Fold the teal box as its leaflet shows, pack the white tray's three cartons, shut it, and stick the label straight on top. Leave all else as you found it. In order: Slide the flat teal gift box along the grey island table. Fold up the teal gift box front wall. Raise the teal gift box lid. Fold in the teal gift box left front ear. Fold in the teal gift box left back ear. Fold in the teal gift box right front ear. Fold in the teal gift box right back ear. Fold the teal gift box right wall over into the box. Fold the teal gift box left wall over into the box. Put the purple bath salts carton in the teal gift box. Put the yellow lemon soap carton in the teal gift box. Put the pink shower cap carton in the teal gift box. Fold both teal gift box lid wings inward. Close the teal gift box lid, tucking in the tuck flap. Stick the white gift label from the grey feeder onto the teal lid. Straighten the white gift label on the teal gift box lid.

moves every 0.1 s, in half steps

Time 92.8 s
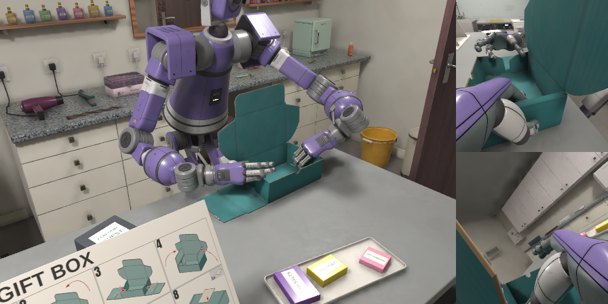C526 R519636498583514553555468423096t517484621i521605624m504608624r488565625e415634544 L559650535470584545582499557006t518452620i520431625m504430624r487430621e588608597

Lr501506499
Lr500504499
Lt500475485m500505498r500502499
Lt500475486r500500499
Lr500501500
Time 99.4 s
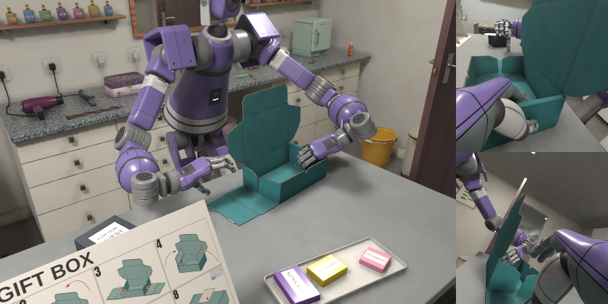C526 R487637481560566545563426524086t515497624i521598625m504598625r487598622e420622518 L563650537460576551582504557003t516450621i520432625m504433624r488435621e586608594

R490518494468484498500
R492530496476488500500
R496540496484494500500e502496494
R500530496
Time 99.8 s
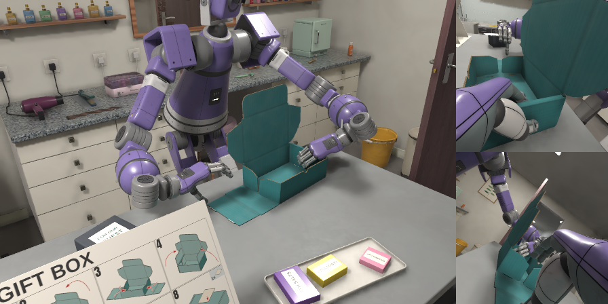C526 R486643480558572538560430539086t515496624i521598625m504598625r487598622e421620516 L563650537460576551582504557003t516450621i520432625m504433624r488435621e586608594

hold
hold
hold
L502504504e500496492
L502494504
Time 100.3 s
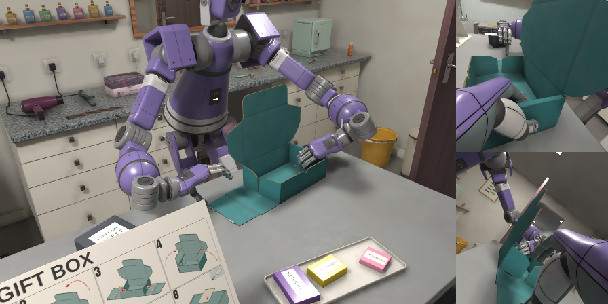C526 R485644480558572538560430539086t515496624i521598625m504598625r487598622e421620516 L563650537460576552582503558003t516450621i519432625m504433624r488435621e586608594

L504492504512504506500
L504496504510512504500
R500500502500498500500 L504500502506516502500
L504502500504514502500
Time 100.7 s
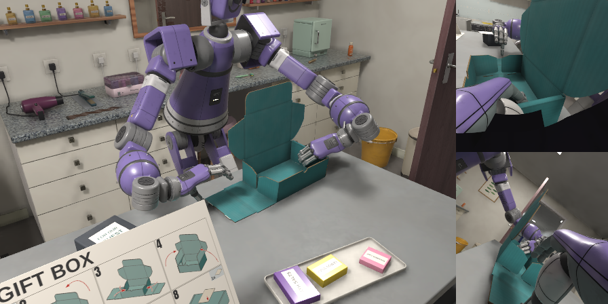C526 R486644480558572538560430540086t515496624i521598625m504598625r487598622e421620516 L564649538462573557585503552003t516450621i519432625m504433624r488434621e585606590

L502514500502510500500
L500524500
L500524500
hold
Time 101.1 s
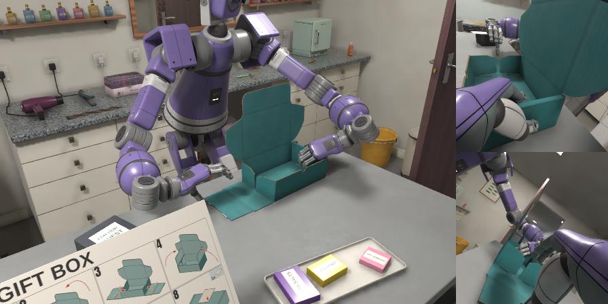C526 R486644480558572538560430540086t515496624i521598625m504598625r487598622e421620516 L564650538465574557587504548003t516451621i519432625m504433624r488435621e584606588

hold
L500516502
Lr500502499
hold
R504502496
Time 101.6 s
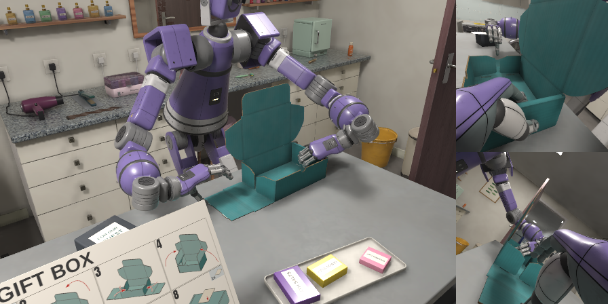C526 R486644480558572538560430540086t515496624i521598625m504598625r487598622e421620516 L564650538466575556588504548003t517451621i519432625m504433624r488435621e585606589

R512516494500498500500 Lr500504499
R520528494500496500500
R526522500
R526510508
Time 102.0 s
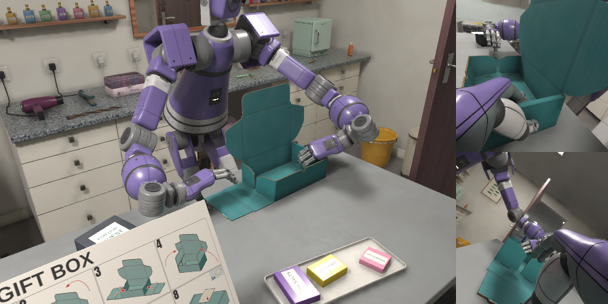C526 R489647480558572540559430541086t515497624i521598625m504598625r487598622e425621515 L564650538466575556588504548003t517451621i519432625m504433624r487435621e585606589

R526504514
R524502514t500499500
R518496510
R512490506
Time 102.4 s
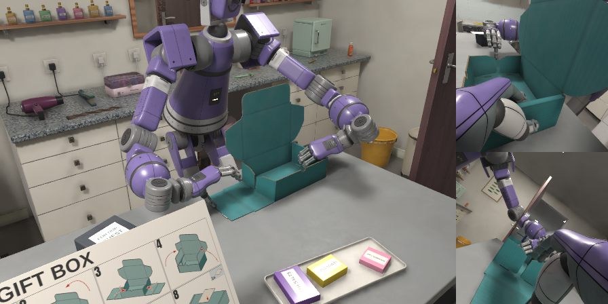C526 R493647483557573539560431541091t514491623i521598625m504598625r487598622e425622516 L564650538466575556588504548003t517451622i519432625m504433624r487435621e585606589

R508480502
R506470502t501506502
R510462504500500500500t501508502
R518458510500500502500t501509502
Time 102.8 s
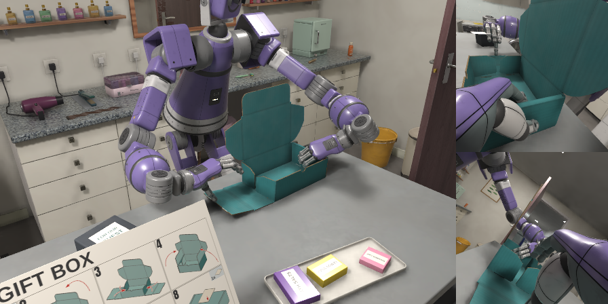C526 R494640483556573538560432542093t515490623i521598625m504598625r487598622e424622517 L564650538466575556588504548003t517451622i519432625m504433624r487435621e585606589

R528458516498500504500t501511502
R536462524496500506500t501513502
R542470529496498508500t501515503
R538480525498498506500t501515502
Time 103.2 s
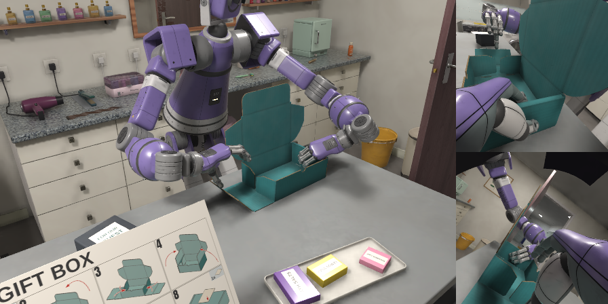C526 R499633487552578536564437544092t514491623i521598625m504598625r487598622e423621516 L564650538466575556588504548003t517451622i519432625m504433624r487435621e585606589

R504496500502500498500t502515502
R466510474508500490500t501515502
R441530455510500486500t501506501
R439546451508500488500t499494500
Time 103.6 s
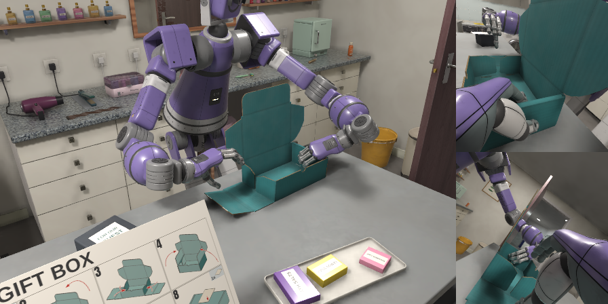C526 R492635482555574539561433542078t516505625i521598625m504598625r487598622e423621516 L564650538466575556588504548003t517451621i519432625m504433624r487435621e585606589

R466566472502500498500t499491499
R504574498494500508500t499493499e506506502
R548556531488500518500
R577528553484500526500
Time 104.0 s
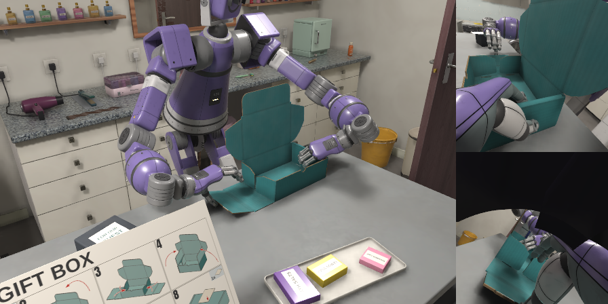C526 R495648484550579535565439545087t515496624i521598625m504598625r487598622e424622516 L564650538466575556588504548003t517451622i519432625m504433624r487435621e585606589

R585512559482500526500
R571506549484500522500
R546500531490500514500
R522490512
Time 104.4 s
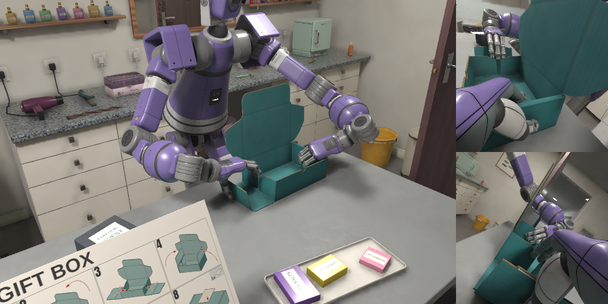C526 R506648493538589526572454551088t515495624i521598625m504598625r487598622e425624518 L564650538466575556588504548003t517451621i519432625m504433624r487435621e585606589

R510470504504502496500
R512452504508500488500t501503501
R518442510512500482500
R526438516516500478500t501506501
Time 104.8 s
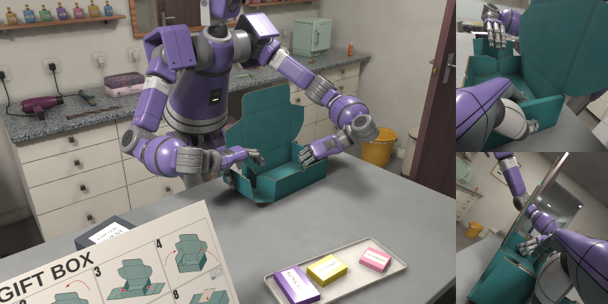C526 R509638495546583531568445548093t515490623i521598625m504598625r487598622e425624518 L564650538466575556588504548003t517451622i519432625m504433624r487435621e585606589

R534444522518500474500t501509502
R532454520516500476500t501510502
R496472496512500482500t501511502
R460488469508500488500
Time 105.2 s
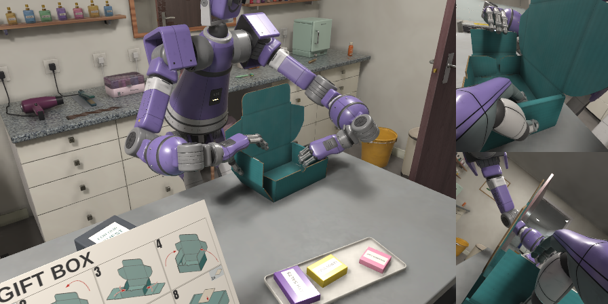C526 R513629498555574538561433542086t515497625i521598625m504598625r487598622e428626520 L564650538466575556588504548003t517451621i519432625m504433624r487435621e585606589

R460496469t501506501
hold
R500500496t501501500
hold
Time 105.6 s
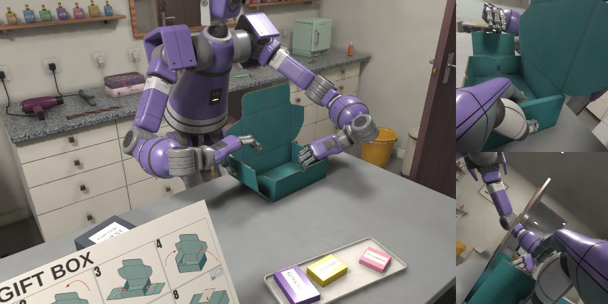C526 R507629494557572539559431541082t516501625i521598625m504598625r487598622e426625519 L564650538466575556588504548003t517451621i519432625m504433624r487435621e585606589

R498502494t500498500i500496501m500497500r500497500
R482502484t499497500i500490501m500492500r500492500
R462502469t499498499i500496500m500498500r500494500
R441504453t500509500i500498500
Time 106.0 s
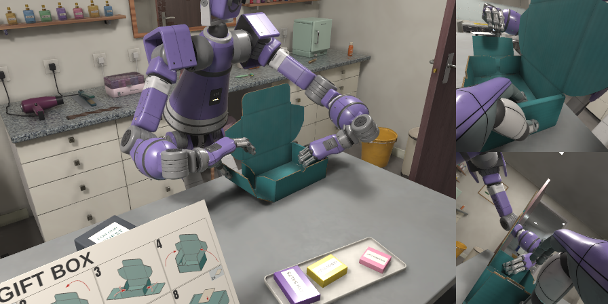C526 R502629490558572539559430541079t515498625i521591626m504593625r487591622e425624518 L564650538466575556588504548003t517451621i519432625m504433624r487435621e585606589

R423506441500500502500t500512500i500498500m500501500r500498500
R415510437498498504500t500512501i499496501m500498500r500498500e476462472
R419520441t500498500i500499500r500498500
R433546455496500506500t500500499i500498499m500495500r500496500
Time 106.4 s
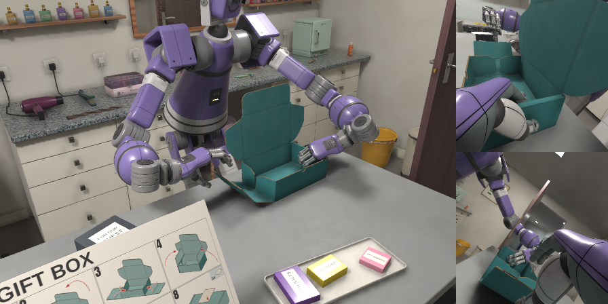C526 R485632478556573539560432542068t515507625i521589626m504592625r487589622e421617513 L564650538466575556588504548003t517451621i519432625m504433624r487435621e585606589

R456570475496500508500t500499499i500499499m500495500
R480576494496498508500i500497500m500495500
R500562504498498506500t500507500i500495500
R504538506t501523497i500486499m500494499
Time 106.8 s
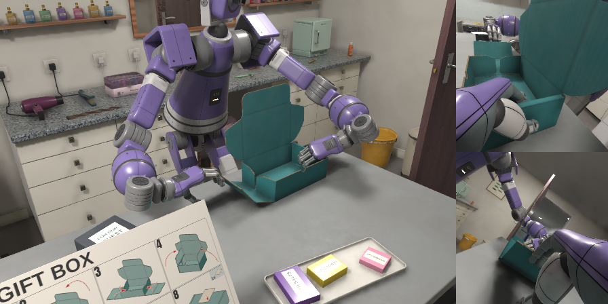C526 R481645477553576537562435544059t515512624i521583625m504587625r487586622e422618513 L564650538466575556588504548003t517451621i519432625m504433624r487435621e585606589

Rt500499500i500501500m500499500
Ri500505500
hold
hold
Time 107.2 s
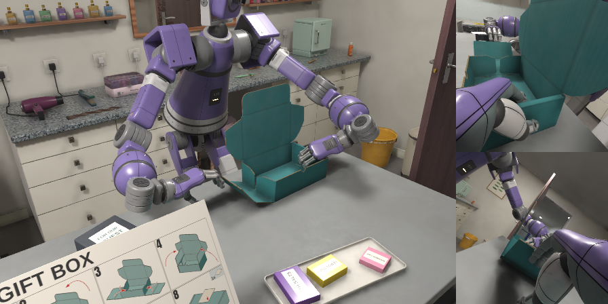C526 R481646477553576537562435544062t515509624i521585625m504586625r487586622e422618513 L564650538466575556588504548003t517451621i519432625m504433624r487435621e585606589

R520508510504500494500
R540510523508500488500
R559488537508500490500
R569462545504500494500
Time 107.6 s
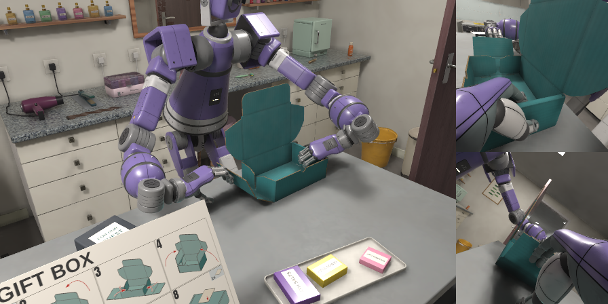C526 R490644483557572540558430541062t515508624i521586625m504586625r487586622e424622516 L564650538466575556588504548003t517451621i519432625m504433624r487435621e585606589

R569452549502500496500e496518526
R565458547504500496500
R561470543
R559482541
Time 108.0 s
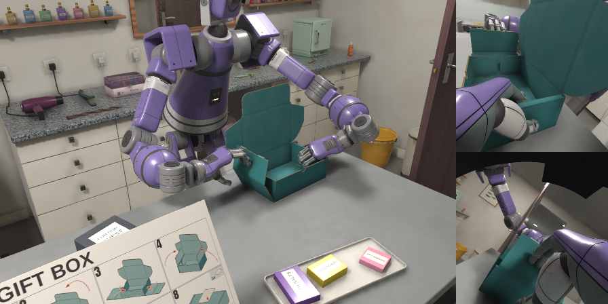C526 R501637492558570541557429540062t515508624i521584625m504586625r487586622e424625520 L564650538466575556588504548003t517451621i519432625m504433624r487435621e585606589

R557494539
R552502535i500502500
R550508533494500506500
R546512529488500516500
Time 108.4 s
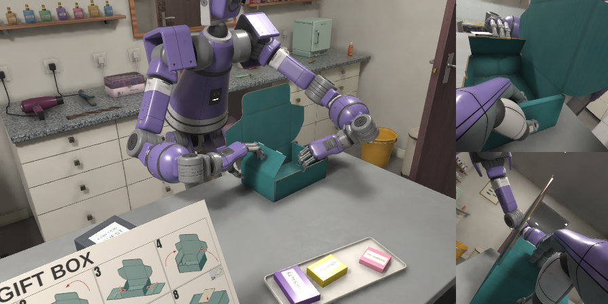C526 R513637501556573539559431542063t515508624i521586625m504585625r487586622e428629523 L564650538466575556588504548003t517451621i519432625m504433624r487435621e585606589

R538514525484500524500
R532516518480500528500
R522518512480500530500m499501500
R514518506482500528500i500499500
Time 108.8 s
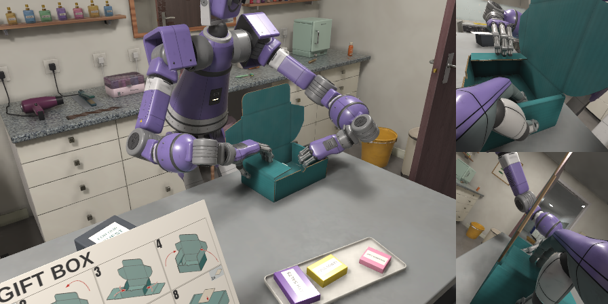C526 R518640504540587529571450551063t515508624i521586625m504586625r487586622e429627521 L564650538466575556588504548003t517451621i519432625m504433624r487435621e585606589

R508512504488498518500
R504506500
R502504498500500502500
hold
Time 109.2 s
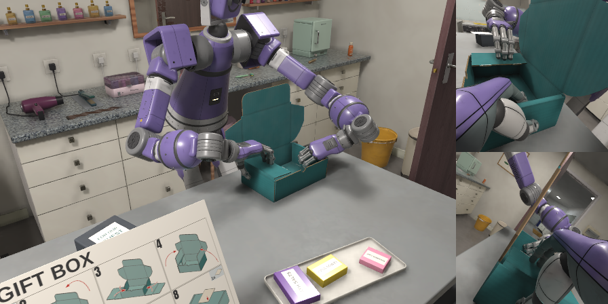C526 R518641505536590525573456553063t515508624i521585625m503586625r487586622e429626519 L564650538466575556588504548003t517451621i519432625m504433624r487435621e585606589

Rm501499501
R502504498500500502500t500503500m501500500r500497500
R504510500492500512500t500505500r500495500
R506516502486498522500r500495500
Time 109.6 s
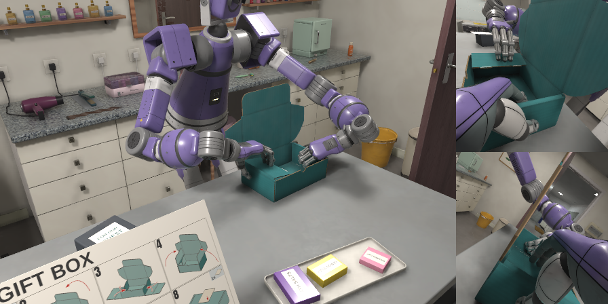C526 R518642505533591524574459554061t515510624i521585625m504587625r487584622e429625518 L564650538466575556588504548003t517451621i519432625m504433624r487435621e585606589

R506518502482498528500t500504500r500495500
R504518500482498528500t500504500r500495500
R504516498486498530500t500504500r500501500
R504514496492498532500t500504500r500502500
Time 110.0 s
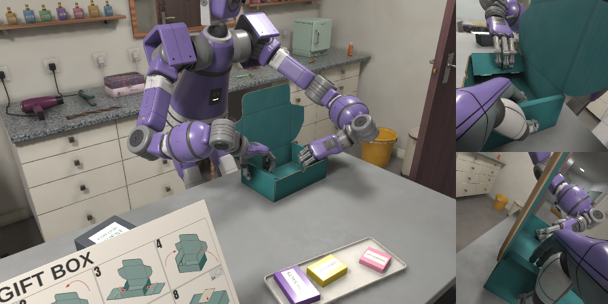C526 R518646505511599511579484559055t515516624i521585625m504587625r487580621e432622514 L564650538466575556588504548003t517451621i519432625m504433624r487435621e585606589

R502514494502498532500t500503500
R502514492510498532500t500503500
R502512490518498532500t500503500
R502512488524496532500t499503500
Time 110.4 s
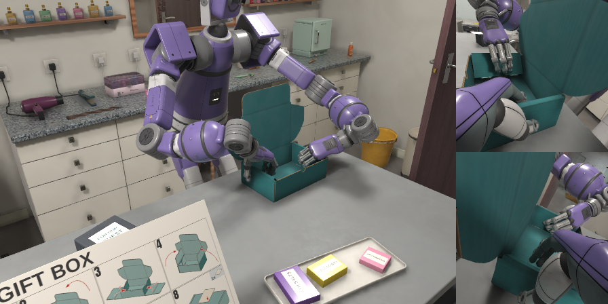C526 R517648504488597519580498560051t516519624i521585625m504587625r487581621e441619509 L564650538466575556588504548003t517451621i519432625m504433624r487435621e585606589

R500510488528498528500t499503500
R498508488530500524500t500503500
R498508488532500524500t500503500e540478483
R498508490528500522500t500503500e536472478
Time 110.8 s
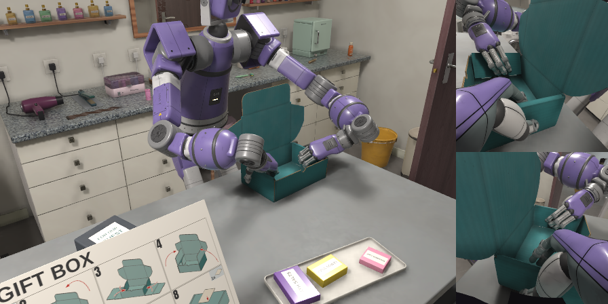C526 R516649503473589537580500560048t515522625i521585625m504587625r487582621e451616506 L564650538466575556588504548003t517451621i519432625m504433624r487435621e585606589

R498506490518500514500t500503500e522480486
Rt500503500
Rt500503500
Rt500503500
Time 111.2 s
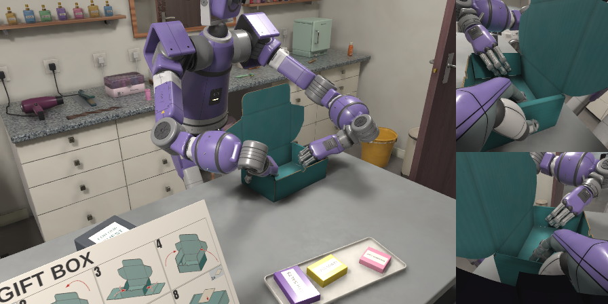C526 R516649502467584544580500560045t515526624i521585625m504587625r487582621e454613504 L564650538466575556588504548003t517451621i519432625m504433624r487435621e585606589

Rt500503500
Rt500503500
Rt500503500
Rt500503500
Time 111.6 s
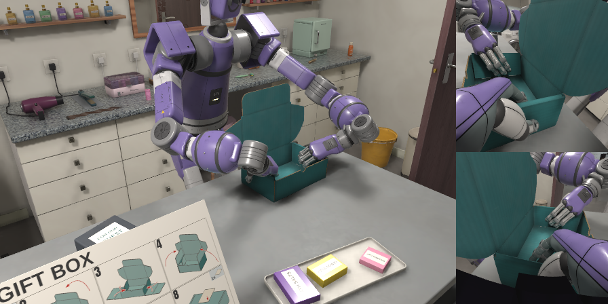C526 R516649502468584543580500560041t515530624i521585625m504587625r487582621e454613504 L564650538466575556588504548003t517451621i519432625m504433624r487435621e585606589

hold
Rt500502500
Rt500502500
hold
Rt499503500
hold
Rt500503500
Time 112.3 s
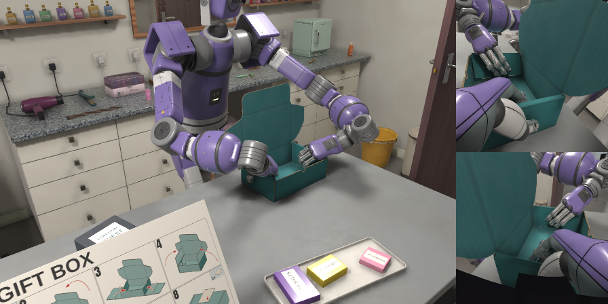C526 R516649502468584543580500560036t515535625i521585625m504587625r487582621e454613504 L564650538466575556588504548003t517451621i519432625m504433624r487435621e585606589

Rt500503500
hold
Rt500502499i500497500m500499500
Rt502518492i500487499m500494499r500497500
Rt504533483i499478498m500489499r500495500
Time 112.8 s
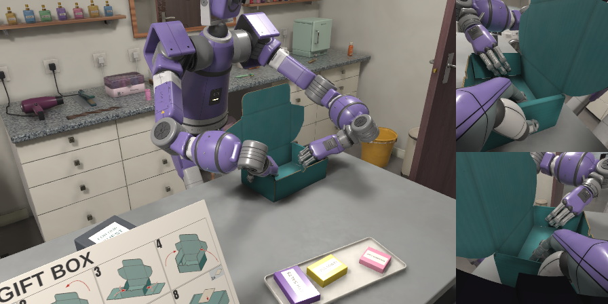C526 R515649502467584543580500560029t515538624i521580625m504585625r487582621e454613504 L564650538466575556588504548003t517451621i519432625m504433624r487435621e585606589

Rt506538477i499477496m500488498r501493500
Rt505534479r501493499
Rt505535480i500481495m500492499r501493499
Rt504532481i500481495r500494499
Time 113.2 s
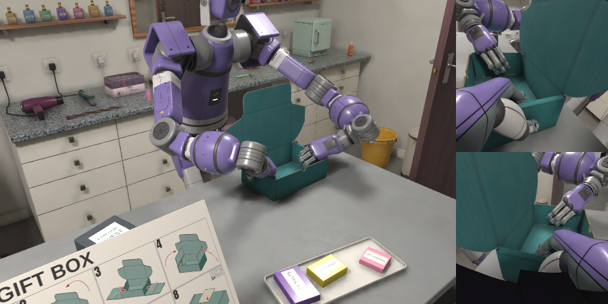C526 R514649501467584543580501560012t517546621i520572625m504575623r488576621e453613504 L565650538466575556588503548003t517451622i519432625m504433624r487435621e585606589

hold
Rr500498500
Rt503530481r500501501
Rr500502501
Rt502530482
